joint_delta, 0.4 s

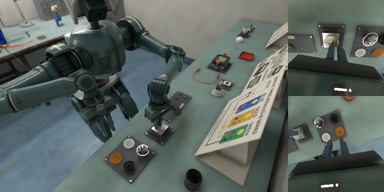R joints 123 75 -112 141 -95 84 72, 353 -271 158, 33 -4 -94, -13 -99 -1, 24. L joints 81 -2 -80 75 -101 97 64, 450 -85 80, 0 0 -100, -20 -98 0, 11. Torso joints 325. Base. Camera 714 -489 671, -48 58 -66, 79 62 -3

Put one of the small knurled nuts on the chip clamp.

L497501498501498497500496 B500500500
